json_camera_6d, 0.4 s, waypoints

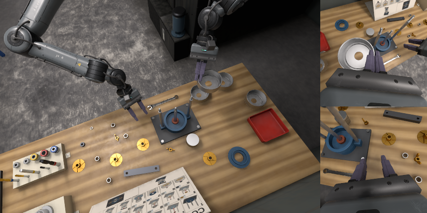R -93 39 816, 44 77 45, -79 58 -21, 44. L 153 -116 687, -10 89 44, -97 -19 16, 5. Base. Camera 821, -7 -42 -90
{"right": {"position": [-0.093, 0.039, 0.816], "rotation": [0.423, 0.264, -0.867, -0.790, 0.576, -0.210], "gripper": 0.044}, "left": {"position": [0.153, -0.116, 0.687], "rotation": [-0.228, 0.413, -0.882, -0.969, -0.186, 0.163], "gripper": 0.005}, "base": [0.000, 0.000, 0.000]}

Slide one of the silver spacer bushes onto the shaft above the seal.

{"right": {"position": [-0.246, 0.069, 0.834], "rotation": [0.409, 0.273, -0.871, -0.803, 0.561, -0.202], "gripper": 0.044}, "left": {"position": [0.154, -0.117, 0.686], "rotation": [-0.231, 0.411, -0.882, -0.969, -0.183, 0.168], "gripper": 0.000}, "base": [0.000, 0.000, 0.000]}
